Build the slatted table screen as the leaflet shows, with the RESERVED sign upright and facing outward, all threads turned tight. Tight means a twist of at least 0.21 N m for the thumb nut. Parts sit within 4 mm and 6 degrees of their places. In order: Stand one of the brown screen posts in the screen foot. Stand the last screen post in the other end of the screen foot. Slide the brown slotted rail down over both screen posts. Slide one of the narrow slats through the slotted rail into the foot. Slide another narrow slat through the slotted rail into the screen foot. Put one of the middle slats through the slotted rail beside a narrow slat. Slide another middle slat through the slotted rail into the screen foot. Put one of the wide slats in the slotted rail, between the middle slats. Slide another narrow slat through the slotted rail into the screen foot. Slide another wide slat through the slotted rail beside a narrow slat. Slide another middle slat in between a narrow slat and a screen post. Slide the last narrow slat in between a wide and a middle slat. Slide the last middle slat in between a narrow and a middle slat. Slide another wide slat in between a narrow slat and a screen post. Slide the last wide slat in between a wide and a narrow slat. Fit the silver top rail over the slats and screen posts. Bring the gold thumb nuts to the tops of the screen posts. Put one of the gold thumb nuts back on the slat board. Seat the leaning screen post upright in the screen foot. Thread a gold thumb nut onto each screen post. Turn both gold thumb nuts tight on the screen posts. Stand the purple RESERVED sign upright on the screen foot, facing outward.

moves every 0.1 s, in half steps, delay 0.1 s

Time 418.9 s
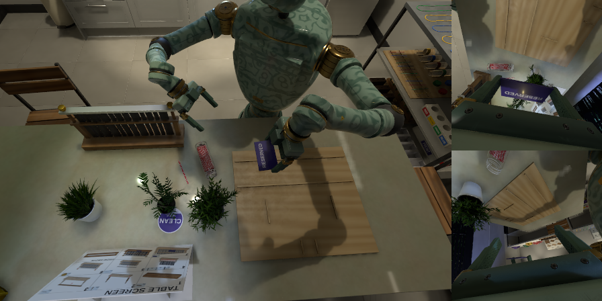C562 R482673376569567472538500593110e427663457 L529660337472596502506503400099e612635350

L410512594501542511500
L418532588501540511500
L428558578500538513500
L433576569498532512500
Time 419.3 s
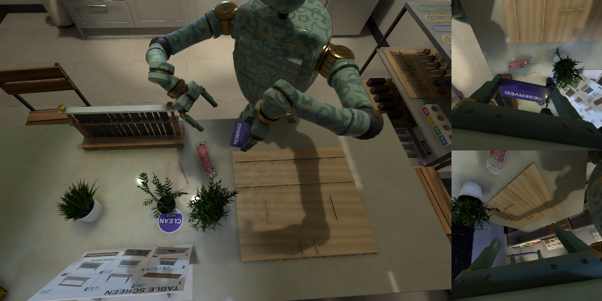C562 R482673376569567472538500593110e427663457 L511665356468594510475502403099e598638348

L437574562499522507500
L442554550500512506500
L451520537
L465498523
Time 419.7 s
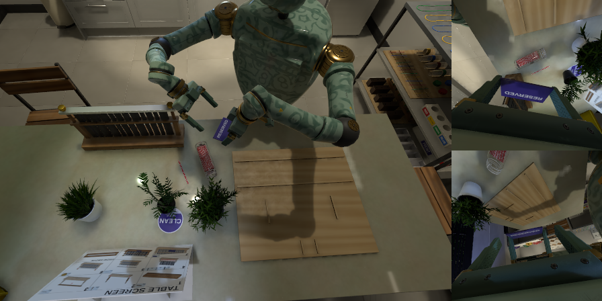C562 R482673376569567472538500593110e427663457 L498678367465593514462500408099e587649348

L482494511
hold
hold
hold
hold
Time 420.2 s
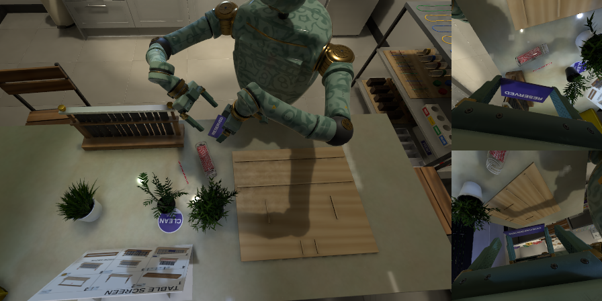C562 R482673376569567472538500593110e427663457 L495677369465592514462500408099e583649349

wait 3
R502498501
hold
hold
R504502498
R507504495
R509506489501500498500
R512508486
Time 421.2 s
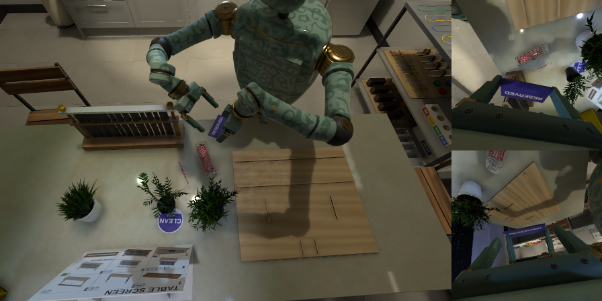C562 R483673375569567472538500593110e428663456 L495677369465592514462500408099e583649349

R516514487501500498500
R521518491
R523520491
R523520491
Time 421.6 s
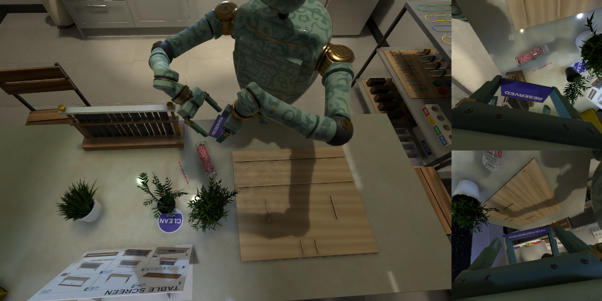C562 R487677373570566473538498593110e430665453 L495677369465592514462500408099e583649349

R518516494
R510508498
R506502500
hold
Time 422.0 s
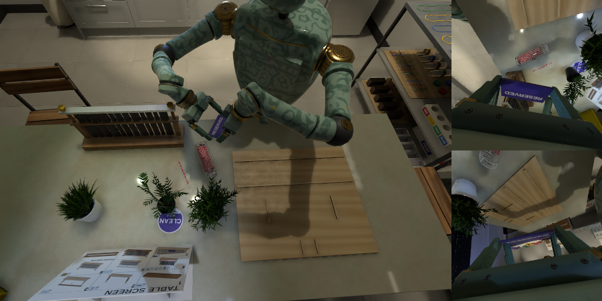C562 R490680371570566473538499593110e431667452 L495677369465592514462500408099e583649349

hold
R499498502500500500460
R499498502500500500460
R502498501500500500460
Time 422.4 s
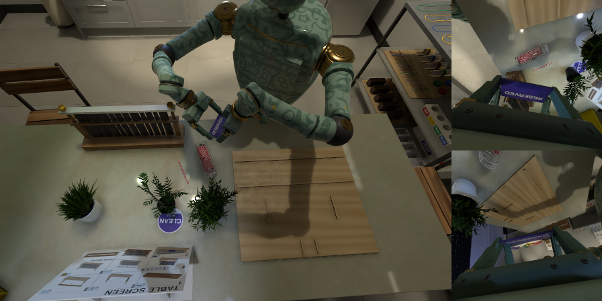C562 R490680371570566473538498593099e431667452 L495677369465592514462500408099e583649349

R502498501500500500490
R502498501500500500490
R502498501500500500490
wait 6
L499498502498500499511
hold
hold
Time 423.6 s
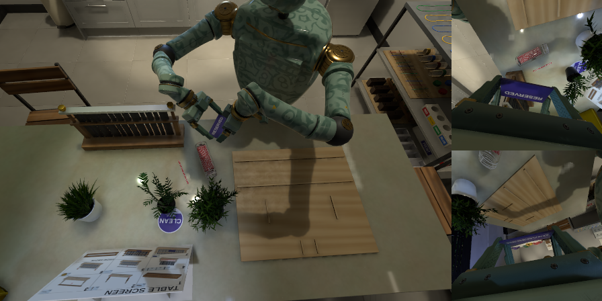C562 R490680371570566473538499593099e431667452 L495677369465593514462500408101e583649349

L502500501
R500500500
hold
L503492500
L507480498
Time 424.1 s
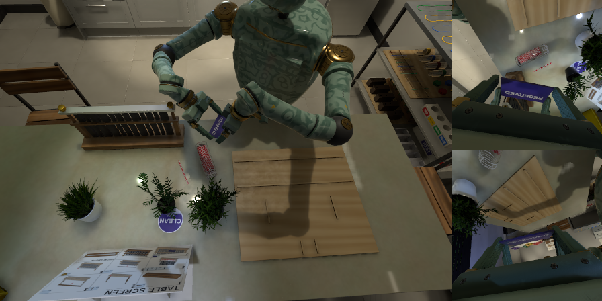C562 R490680371570566473538498593099e431667451 L495677369465593514462500408110e582649349

R500498503 L515462494
R500498503500502500500 L522444492
R488494511507510498500 L522440492
R469486524517522496500 L518454494
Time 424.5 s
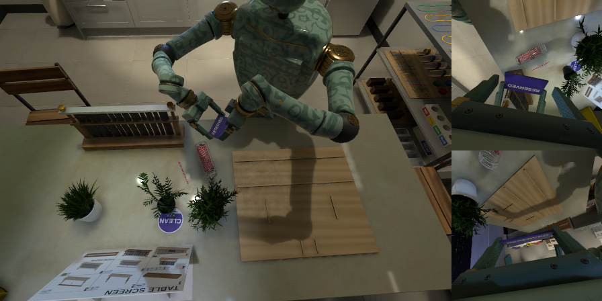C562 R490680372570566472539498592099e431667452 L498668368465593514462499408110e584644349

R445476540531540492500 L510472498
R425468554543558486500
R412464564548568483500 L502496501
R405462569551572480500
